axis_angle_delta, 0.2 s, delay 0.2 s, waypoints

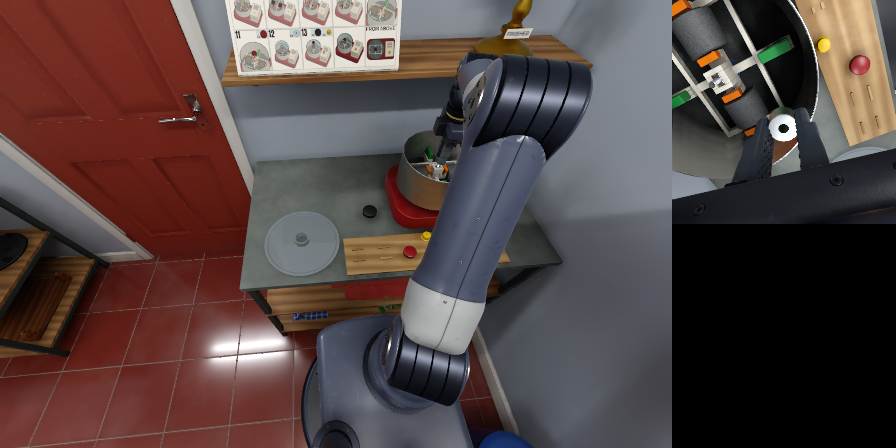R 549 -210 284, -1 0 -100, -99 16 1, 22. Base. Camera 13 145 773, 57 -6 -82, -11 -99 0

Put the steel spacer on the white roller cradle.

position: 4.7 -3.5 -1.0; rotation: 0.00 0.00 1.00 18.6; gripper: 1.3
base: 0.0 -0.1 0.0
